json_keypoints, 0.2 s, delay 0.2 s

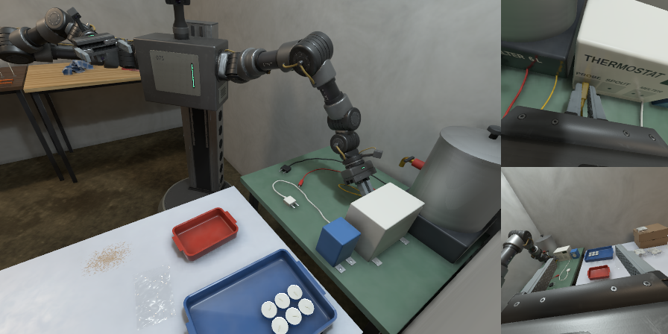R 440 -42 429, 52 85 -7, 84 -53 -10, 110. L 429 817 59, 51 54 -67, 72 -69 0, 12. Base. Camera 1118 541 604, -80 -16 -58, -23 97 5
{"right": {"points": [377.5, -143.9, 437.2, 385.4, -7.6, 435.3, 495.1, -76.2, 422.3]}, "left": {"points": [367.5, 752.2, 138.8, 440.5, 805.9, 58.7, 417.6, 827.8, 58.7]}, "base": [0.0, 0.0, 0.000]}

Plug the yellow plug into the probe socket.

{"right": {"points": [377.1, -144.7, 437.2, 385.0, -8.5, 435.4, 494.7, -77.0, 422.4]}, "left": {"points": [366.3, 751.7, 139.6, 448.6, 796.2, 59.4, 408.1, 835.4, 59.5]}}
